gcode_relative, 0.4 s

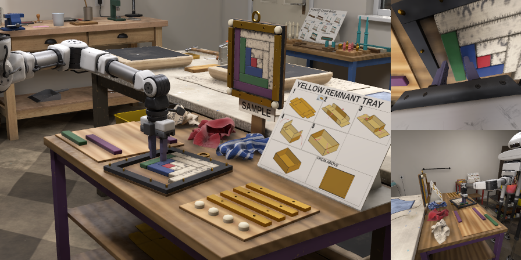R 687 -178 35, 1 0 -100, 19 -98 0, 38. Base. Camera -234 -1726 642, 54 79 -28, 83 -57 0

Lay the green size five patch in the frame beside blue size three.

G91 G1 X-0.7 Y2.9 Z13.2 A0.0 B0.0 C0.3 S37.5
